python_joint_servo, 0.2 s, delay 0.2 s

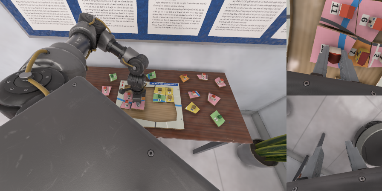R joints 96 71 -123 108 -63 -6 -141, 400 -498 882, 0 0 -100, -100 6 0, 44. L joints 78 48 -114 121 -65 -24 106, 371 310 818, 0 0 -100, 80 59 0, 21. Torso joints 788. Base. Head 40 57. Camera 104 45 1470, 41 35 -84, 64 -77 0
right.servo_j([1.682, 1.231, -2.144, 1.882, -1.107, -0.105, -2.469])
right.gripper.move(0.044)
left.servo_j([1.354, 0.833, -1.991, 2.103, -1.126, -0.411, 1.844])
left.gripper.move(0.021)
torso.move(0.788)
base.move(0.000, 0.000, 0.000)
head.move(0.699, 0.999)

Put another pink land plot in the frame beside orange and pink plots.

left.servo_j([1.314, 0.820, -1.993, 2.068, -1.097, -0.434, 1.816])
left.gripper.move(0.013)
